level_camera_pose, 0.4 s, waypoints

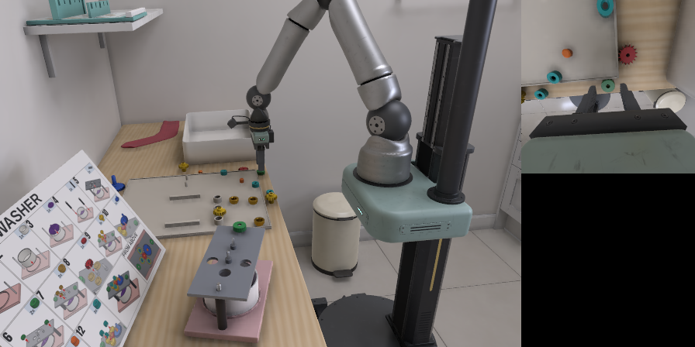R -15 533 1215, 0 100 0, -12 0 99, 44. Base. Camera 1372, -1 42 91, 100 3 0
R496633554500600500488500599044 B500500500

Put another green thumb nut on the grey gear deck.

R497639554500600500488500599044
